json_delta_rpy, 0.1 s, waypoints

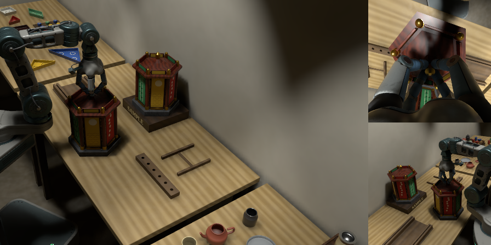R 331 -284 285, 0 0 -100, 85 53 0, 15, tips 0 -16 156, 18 0 157, 0 18 156, -16 0 156. Base. Camera -892 -1194 1269, 74 29 -60, 42 -90 8

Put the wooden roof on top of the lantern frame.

{"arm": {"position": {"x": -0.2, "y": 0.0, "z": 0.9}, "rotation": {"roll": -0.1, "pitch": 0.0, "yaw": 0.0}, "grip": 0.14, "thumb": {"thumb_x": 0.0, "thumb_y": -4.8, "thumb_z": 0.2}, "index": {"index_x": 4.8, "index_y": 0.0, "index_z": 0.2}, "middle": {"middle_x": 0.0, "middle_y": 4.9, "middle_z": 0.2}, "ring": {"ring_x": -4.9, "ring_y": 0.0, "ring_z": 0.3}}, "base": {"forward": 1.0, "left": 0.0, "turn_left": 0.0}}
